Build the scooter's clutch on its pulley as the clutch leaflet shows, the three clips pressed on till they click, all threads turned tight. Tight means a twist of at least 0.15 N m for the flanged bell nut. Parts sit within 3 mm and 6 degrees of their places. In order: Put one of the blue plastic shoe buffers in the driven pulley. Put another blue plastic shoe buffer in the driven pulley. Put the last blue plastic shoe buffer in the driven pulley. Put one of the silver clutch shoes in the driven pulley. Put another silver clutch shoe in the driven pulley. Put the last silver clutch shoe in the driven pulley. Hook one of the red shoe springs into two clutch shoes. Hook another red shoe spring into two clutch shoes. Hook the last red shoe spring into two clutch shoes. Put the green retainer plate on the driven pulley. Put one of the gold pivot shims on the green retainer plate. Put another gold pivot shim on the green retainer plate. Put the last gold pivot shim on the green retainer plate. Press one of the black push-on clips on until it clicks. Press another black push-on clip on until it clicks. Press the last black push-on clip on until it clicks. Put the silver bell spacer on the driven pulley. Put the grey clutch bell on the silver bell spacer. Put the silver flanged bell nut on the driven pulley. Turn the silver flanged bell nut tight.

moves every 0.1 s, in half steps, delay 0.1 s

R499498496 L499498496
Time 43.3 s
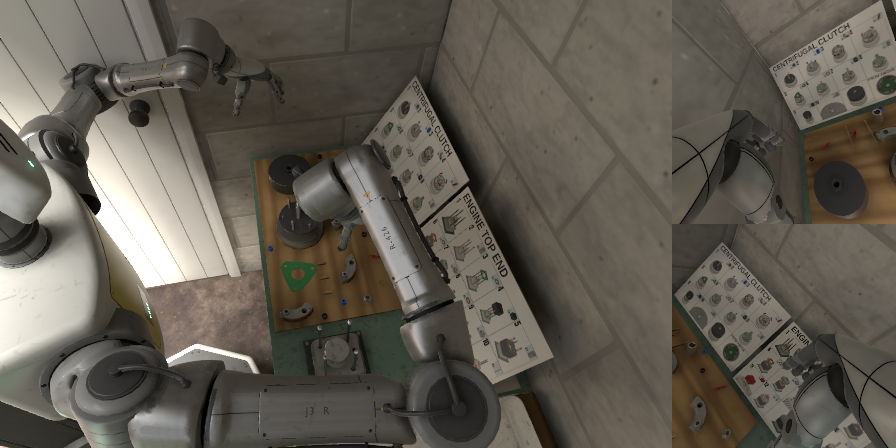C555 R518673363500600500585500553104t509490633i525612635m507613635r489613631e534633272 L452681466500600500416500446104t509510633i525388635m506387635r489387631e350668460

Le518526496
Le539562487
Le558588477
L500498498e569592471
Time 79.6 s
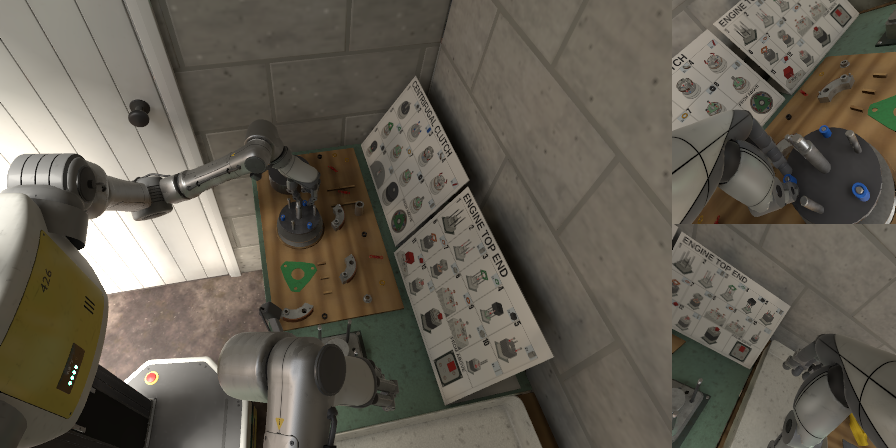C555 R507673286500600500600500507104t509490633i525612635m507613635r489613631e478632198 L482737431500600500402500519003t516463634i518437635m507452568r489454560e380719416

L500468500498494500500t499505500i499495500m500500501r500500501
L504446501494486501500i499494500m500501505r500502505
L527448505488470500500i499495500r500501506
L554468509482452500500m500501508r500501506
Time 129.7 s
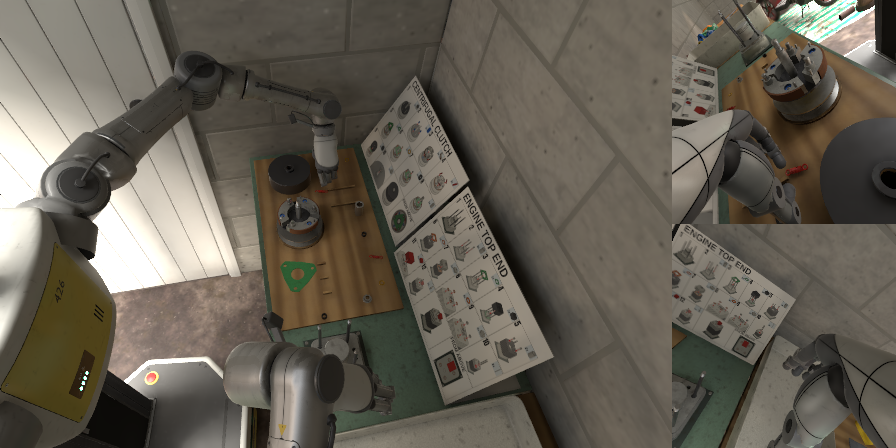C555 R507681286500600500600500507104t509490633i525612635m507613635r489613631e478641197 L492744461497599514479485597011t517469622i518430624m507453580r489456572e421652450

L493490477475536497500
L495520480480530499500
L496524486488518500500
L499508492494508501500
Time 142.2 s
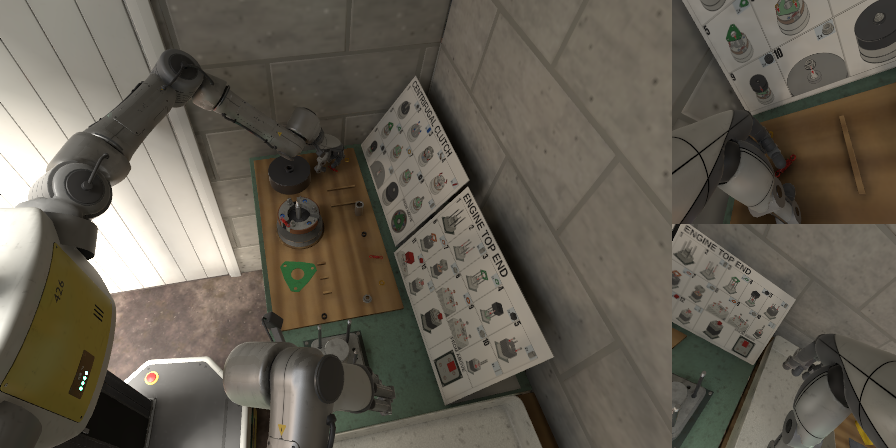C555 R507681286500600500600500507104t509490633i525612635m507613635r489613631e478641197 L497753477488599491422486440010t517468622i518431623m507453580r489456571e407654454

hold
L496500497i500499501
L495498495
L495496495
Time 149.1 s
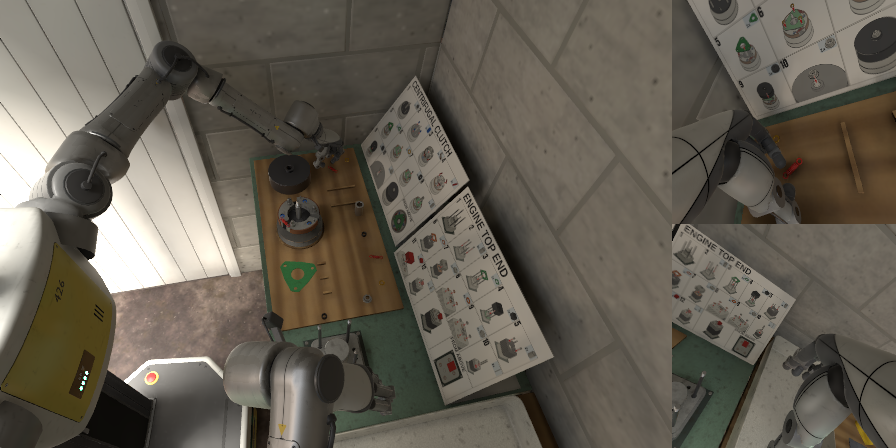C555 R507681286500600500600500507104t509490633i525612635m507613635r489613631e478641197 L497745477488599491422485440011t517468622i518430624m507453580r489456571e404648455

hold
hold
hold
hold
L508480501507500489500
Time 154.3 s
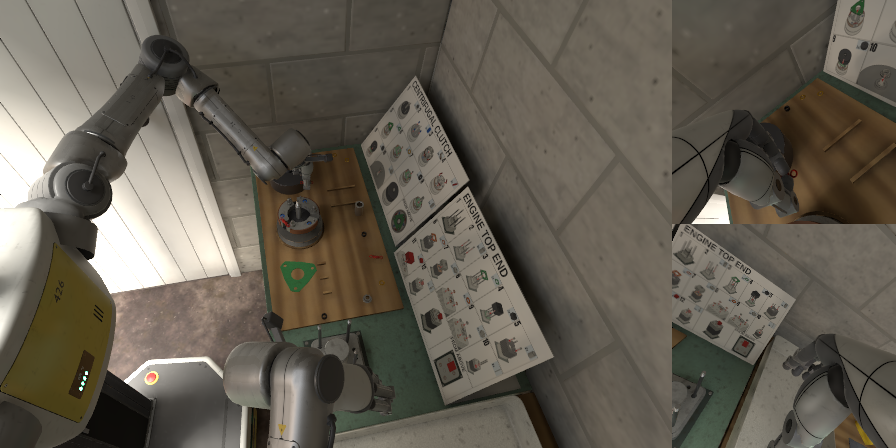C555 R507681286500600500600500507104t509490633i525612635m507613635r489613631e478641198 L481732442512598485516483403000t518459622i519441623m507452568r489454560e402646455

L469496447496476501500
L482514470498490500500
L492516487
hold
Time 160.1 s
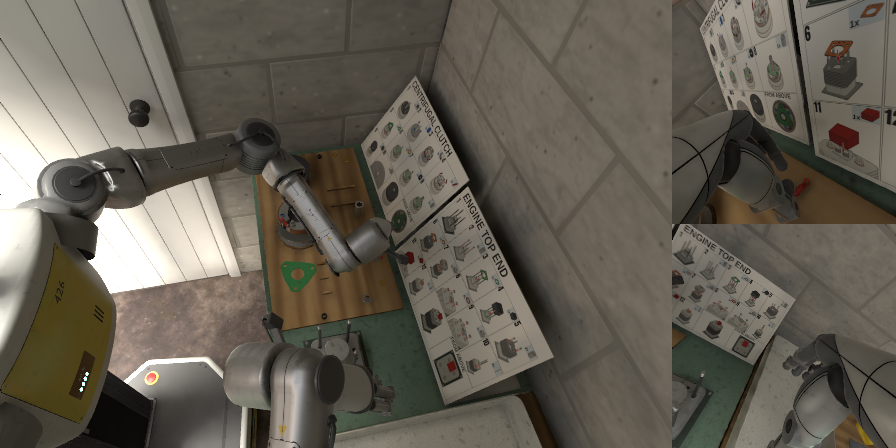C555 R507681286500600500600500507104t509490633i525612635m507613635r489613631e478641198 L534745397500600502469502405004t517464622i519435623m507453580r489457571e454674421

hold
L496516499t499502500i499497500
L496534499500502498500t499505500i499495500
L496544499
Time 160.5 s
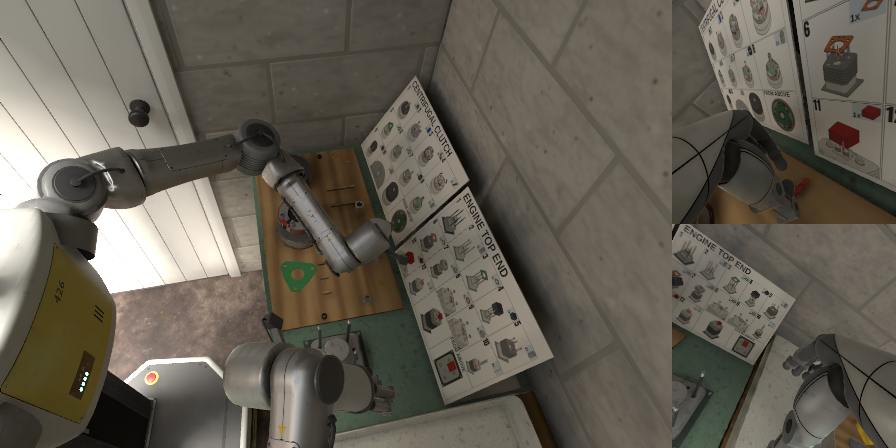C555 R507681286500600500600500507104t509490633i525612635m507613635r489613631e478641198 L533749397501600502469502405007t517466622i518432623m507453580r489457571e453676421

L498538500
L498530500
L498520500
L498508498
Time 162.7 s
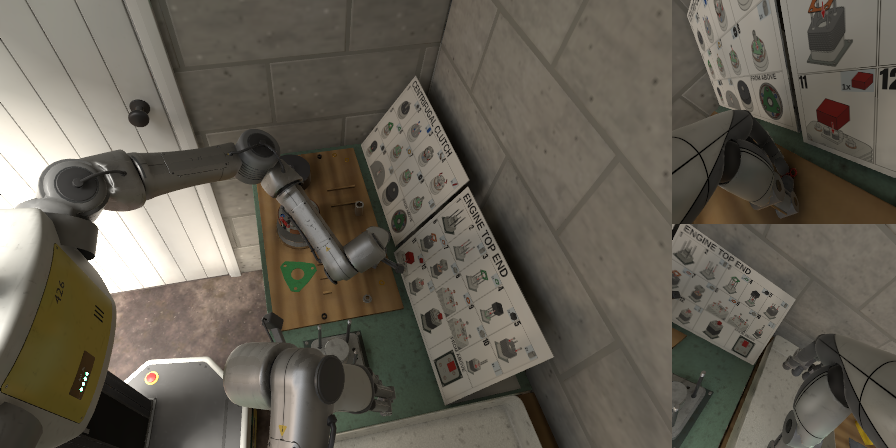C555 R507681286500600500600500507104t509490633i525612635m507613635r489613631e478641198 L533756397501600502468502405000t518460622i520441623m507453576r489456568e453680419

L486460504500506500500t500494498m500500497r500500497e496474519
L473446511498516500500t500494498m500500497r500499497e479460543
L453444524494536501500m500500497r500499497e451450573
L437454530490554501500e423446590
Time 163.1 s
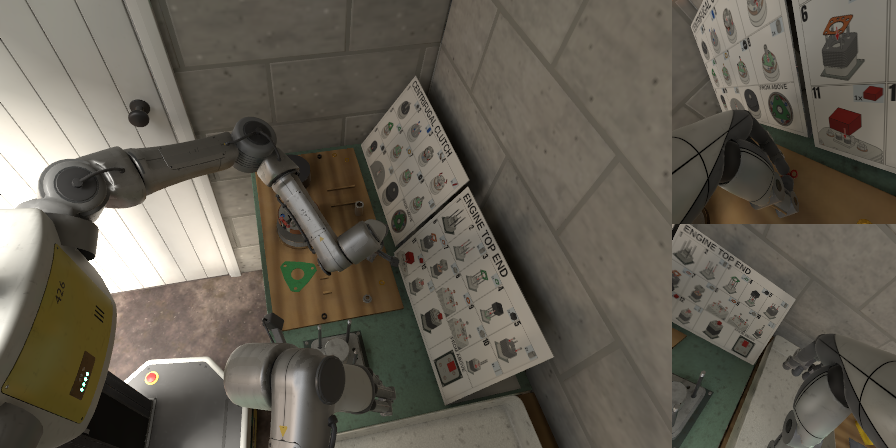C555 R507681286500600500600500507104t509490633i525612635m507613635r489613631e478641198 L529747399501600501457501410000t518459622i520441623m507453572r489456564e448673428

L432462533488564503500m500500497r500499497e411440590
L435468530488568503500e409440578
L441472528489568505500e412440566
L445474525491568507500m500499498r500499499e420438552
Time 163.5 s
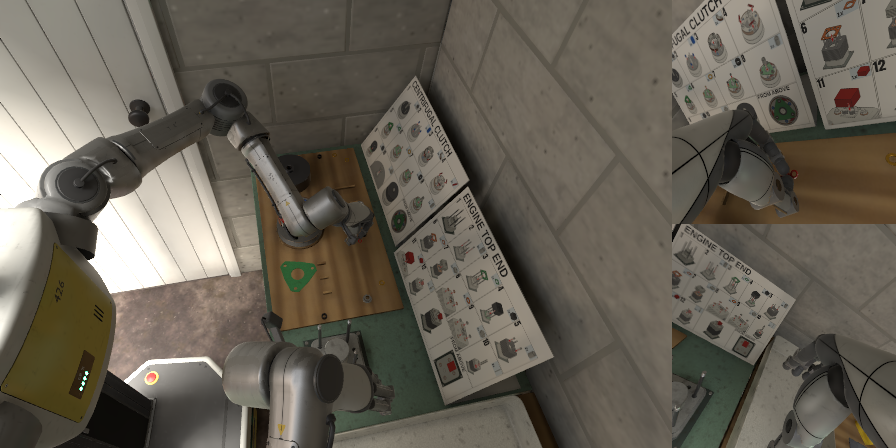C555 R507681286500600500600500507104t509490633i525612635m507613635r489613631e478641198 L516740405497600494421494439000t518459622i520441623m507453569r489455561e429661445

L444474523491568507500e427438542
L444474523491568507500e436436532
L443472525491568509500
L439470528493566511500
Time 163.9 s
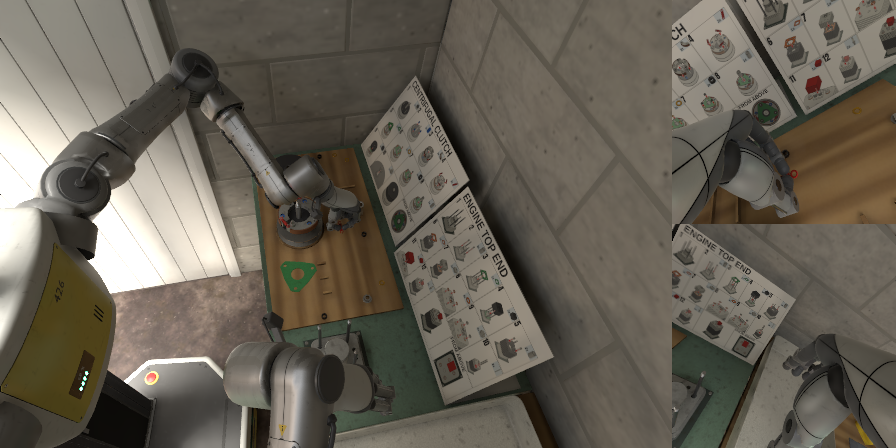C555 R507681286500600500600500507104t509490633i525612635m507613635r489613631e478641198 L504735409488599492403487482000t518459622i520441623m507452568r489454560e415647452

L433470531495562511500
L429474529495556509500
L444494523497536506500
L465510512
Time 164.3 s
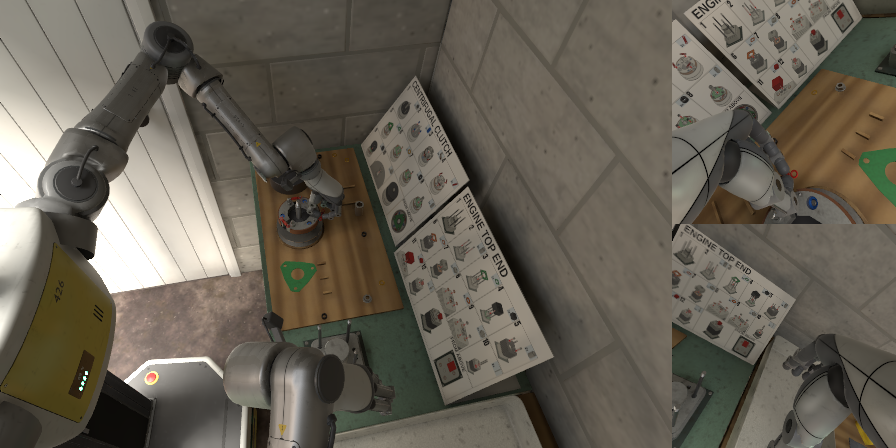C555 R507681286500600500600500507104t509490633i525612635m507613635r489613631e478641198 L491731415480598496404481519000t518459622i520441623m507452568r489454560e405636454

L485514506
hold
hold
hold
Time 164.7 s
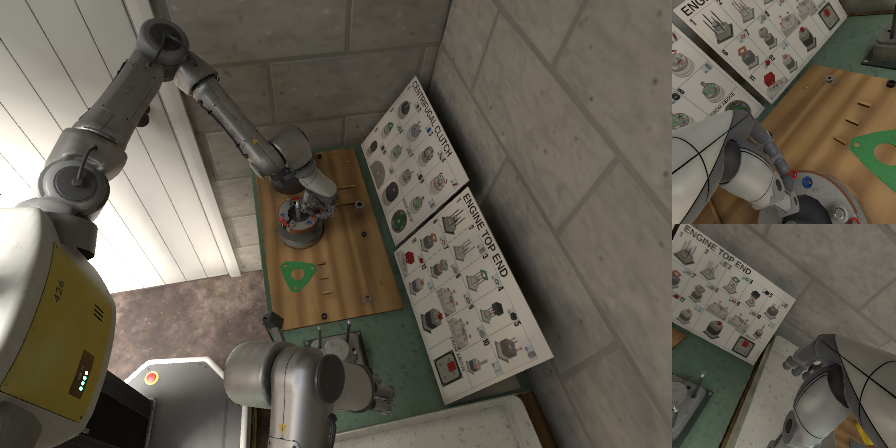C555 R507681286500600500600500507104t509490633i525612635m507613635r489613631e478641198 L490733416479598496404480520000t518459622i520441623m507452568r489454560e404636454

hold
L498498498500502500500
L498498498500498500500
L498498498500490500500
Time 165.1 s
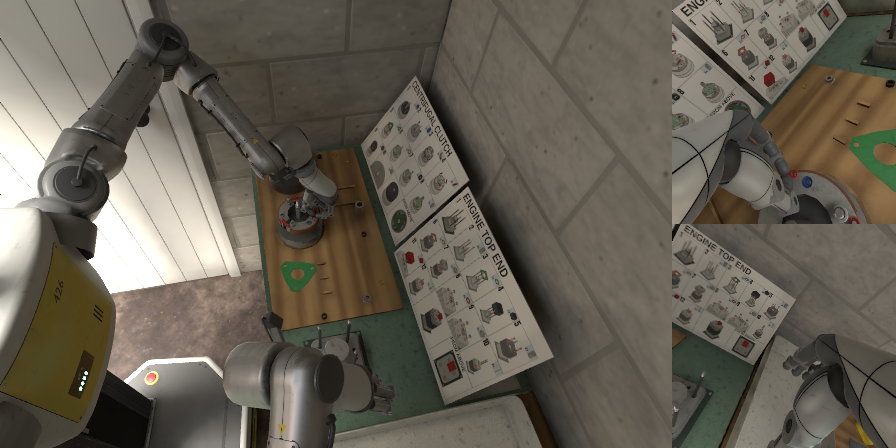C555 R507681286500600500600500507104t509490633i525612635m507613635r489613631e478641198 L489733416479598495404480520000t518459622i520441623m507452568r489454560e404636454

L498498498500486500500
L498500500500488500500
L498504500
L498506498500496502500
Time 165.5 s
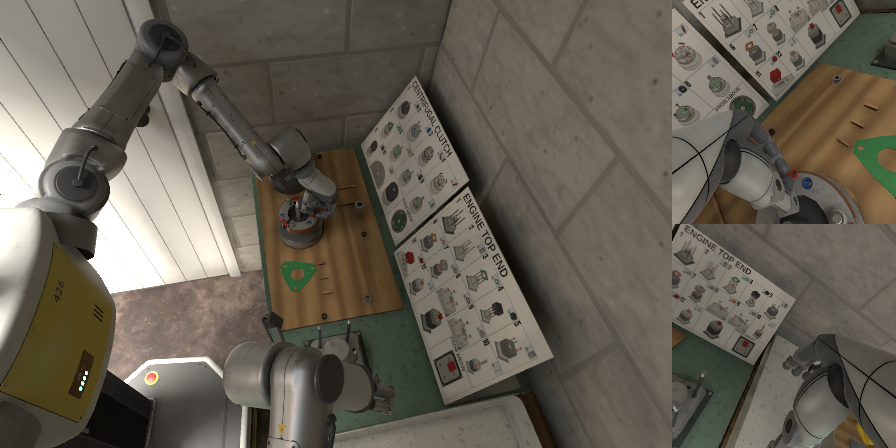C555 R507681286500600500600500507104t509490633i525612635m507613635r489613631e478641198 L489734416479598494403480512000t518459622i520441623m507452568r489454560e404637454

L498506498
L498504496
L498504496
L498504496
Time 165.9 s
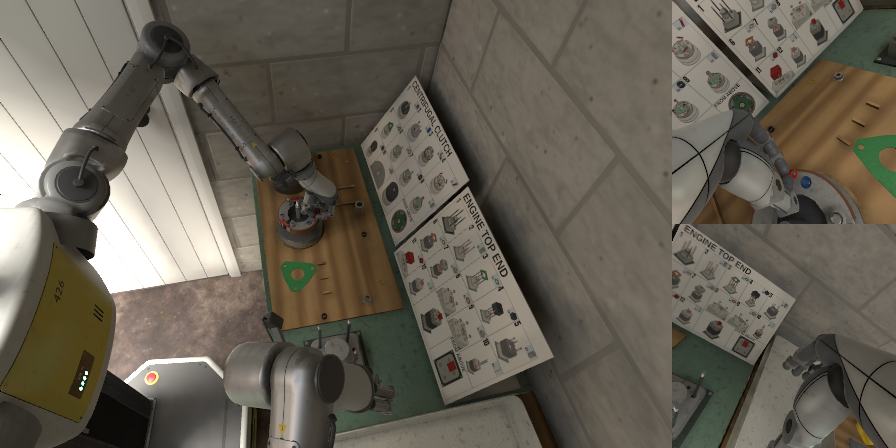C555 R507681286500600500600500507104t509490633i525612635m507613635r489613631e478641198 L489735416478597494403479511000t518459622i520441623m507452568r489454560e404638454

L498506496
L498506498
hold
L498502500i500503499m500499500
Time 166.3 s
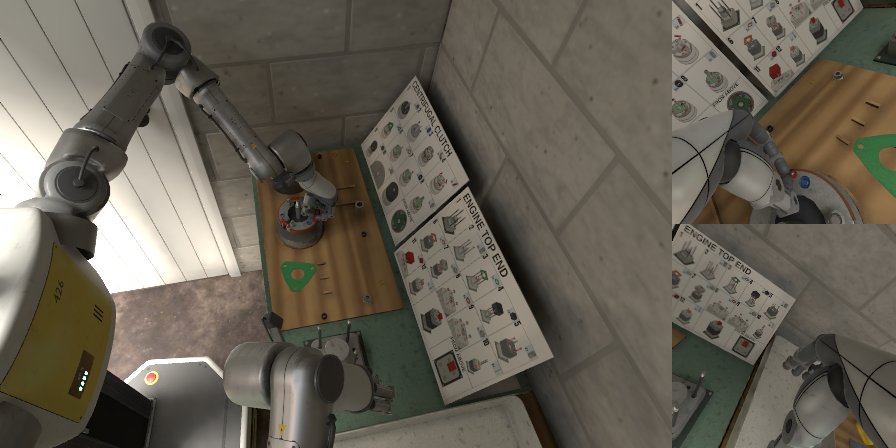C555 R507681286500600500600500507104t509490633i525612635m507613635r489613631e478641198 L489736416479597494403479511000t518459622i520441623m507452568r489454560e404638454

L500500502
hold
L498500502
L498500502
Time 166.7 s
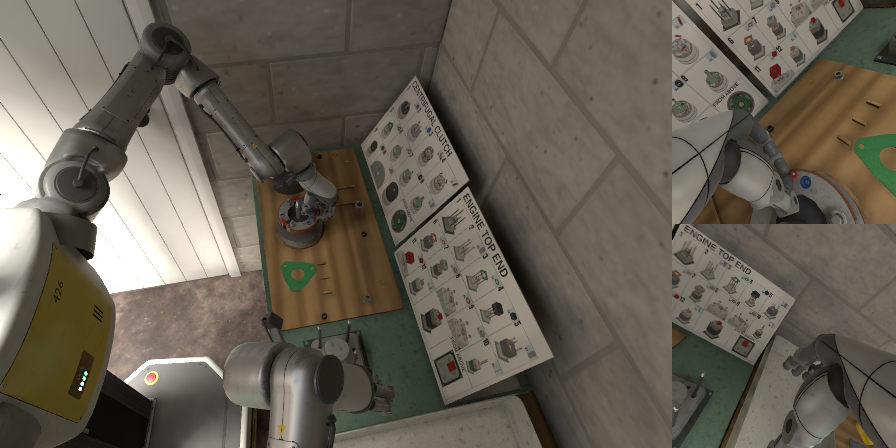C555 R507681286500600500600500507104t509490633i525612635m507613635r489613631e478641198 L490736417478597494403479511000t518459622i519441623m507451568r489454560e405638454

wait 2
Lt501495498
L498500502t500498499i500501499
L500500502t500501500i500499500
hold
L500498502t500501500i500499500
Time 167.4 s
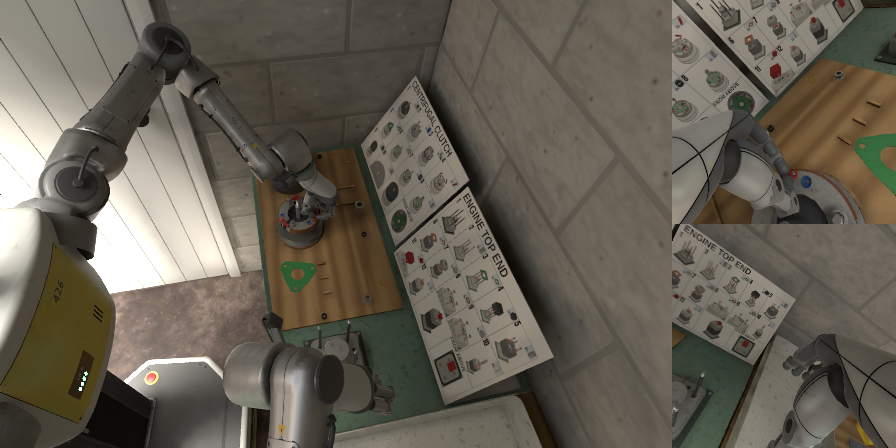C555 R507681286500600500600500507104t509490633i525612635m507613635r489613631e478641198 L490736417478597494403479511000t518460622i519440623m507451568r489454560e405638454

L500490500t500501500i500499500
L495470495t500502500i500497500
L490454485t499503500i499496500r500500501
L470468457m500501505r500502505
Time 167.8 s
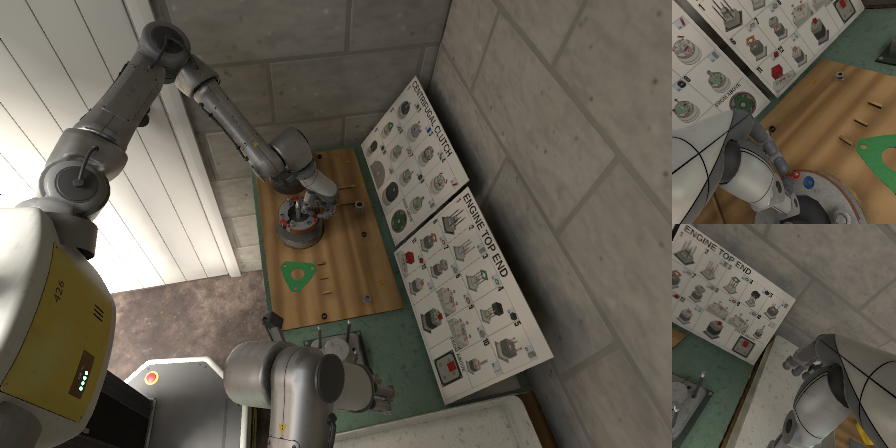C555 R507681286500600500600500507104t509490633i525612635m507613635r489613631e478641198 L490733417479597493403479511001t518462622i519438623m507451568r489454560e403636454

L453492431500504498500m500501506r500501506
L443512415495518493500i500499501m500500506r500501506
L441518415488534487500m500499505r500501506
L441522419482546484500
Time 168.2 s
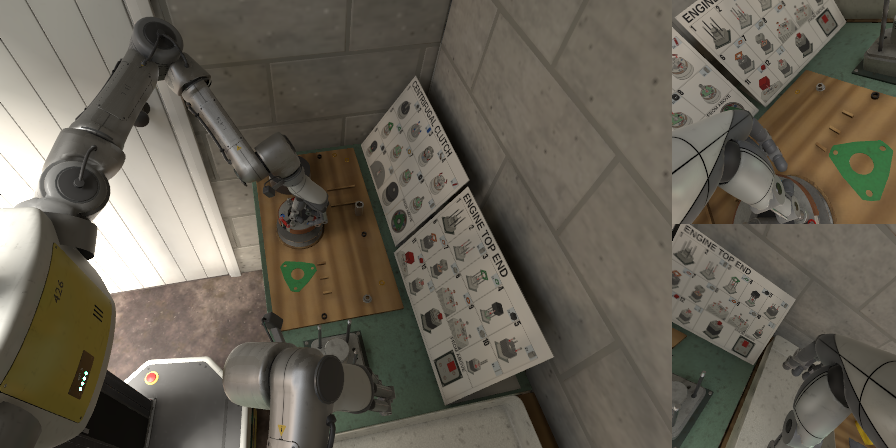C555 R507681286500600500600500507104t509490633i525612635m507613635r489613631e478641198 L481732403482598494403483519004t517464622i519435624m507452574r489455567e399637455

L444526424480552484500r500501503e492512503
L456542441480548486500m500500502e508522501
L473554459483538490500e522530499
L485554480489522493500m500500502
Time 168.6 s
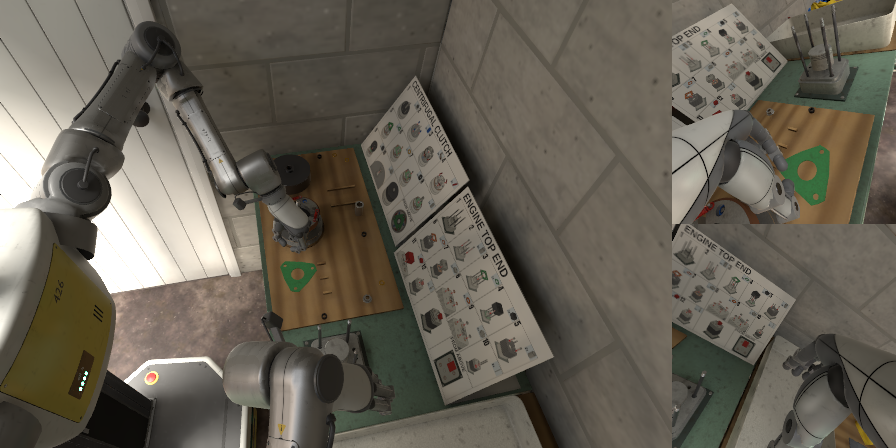C555 R507681286500600500600500507104t509490633i525612635m507613635r489613631e478641198 L471739389488598486414497551005t517464622i519435624m507451577r489457571e399641456

L493544491m500501502
L496524497
L498508498
Lm500501501
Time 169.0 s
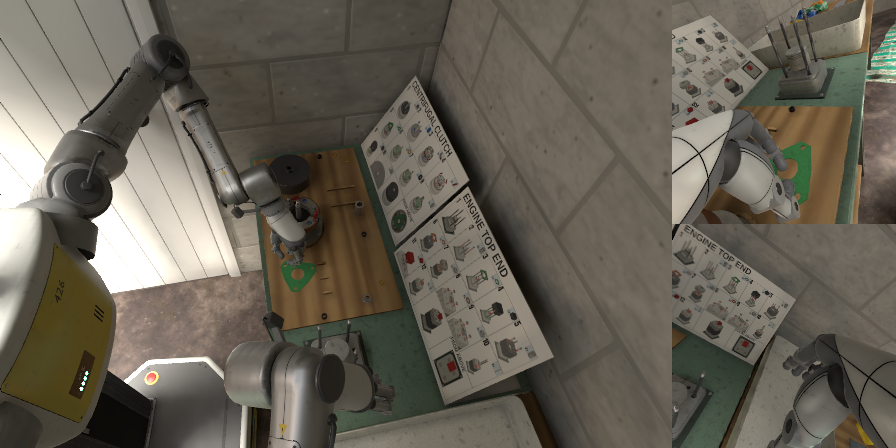C555 R507681286500600500600500507104t509490633i525612635m507613635r489613631e478641198 L470746388489598484418500557004t517464622i519435624m507452579r489457571e400646456

hold
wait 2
L498498496
hold
hold
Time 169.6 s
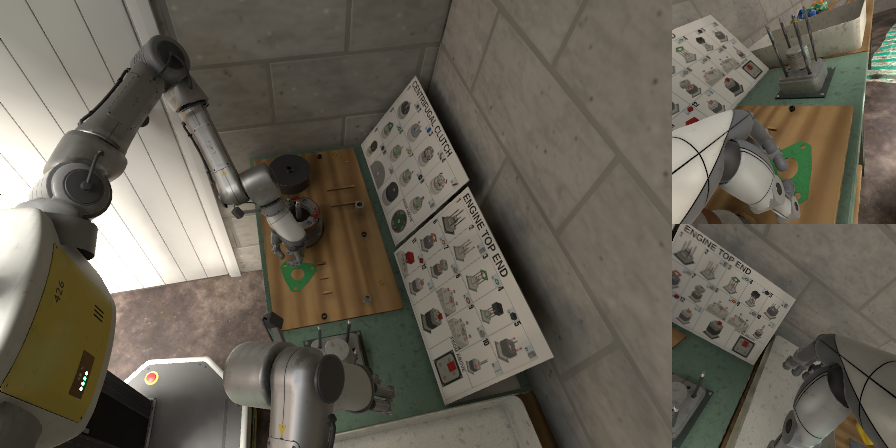C555 R507681286500600500600500507104t509490633i525612635m507613635r489613631e478641198 L471746388489598484418500557004t517464622i519435624m507453580r489457571e400646456

hold
L500470498502496502500
L502442504504490503500
L520430530509478507500
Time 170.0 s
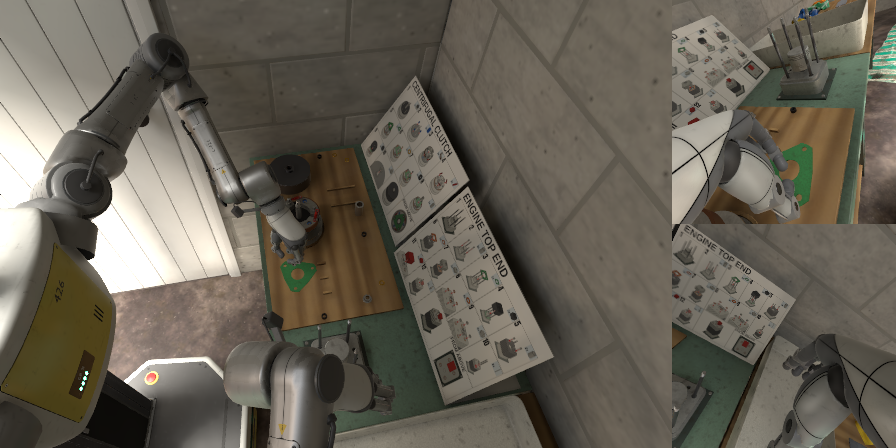C555 R507681286500600500600500507104t509490633i525612635m507613635r489613631e478641198 L471741388489598485416499554004t517464622i519435624m507453580r489457571e399642456

L540440557514466512500
L554452580516458516500
L561462587516454518500
L559470583514460516500
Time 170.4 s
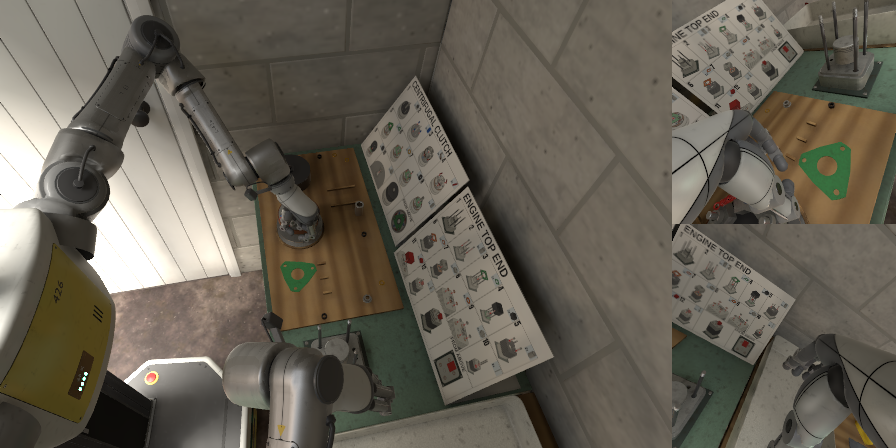C555 R507681286500600500600500507104t509490633i525612635m507613635r489613631e478641198 L481731403482598490405485529004t517464622i519435624m507453580r489457571e400634455

L552476576510468513500
L537488556507480507500
L525500535
L512504515
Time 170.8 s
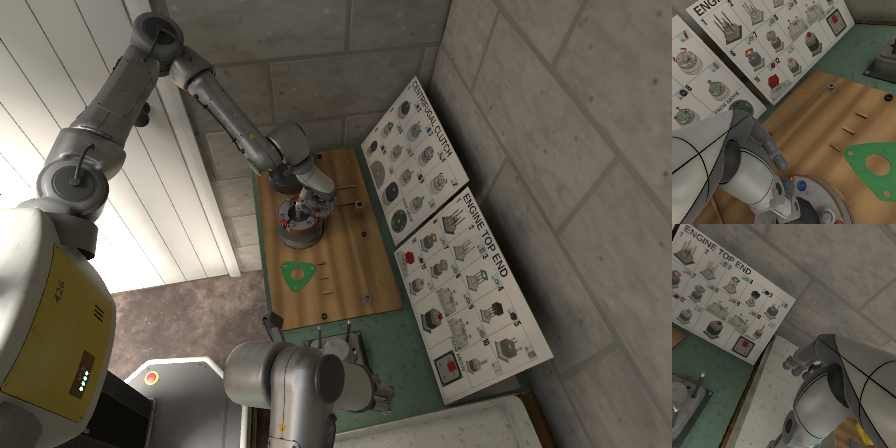C555 R507681286500600500600500507104t509490633i525612635m507613635r489613631e478641198 L489729415477597491403478513004t517464622i519435624m507453580r489457571e403633454

L502502504
hold
hold
L498514500
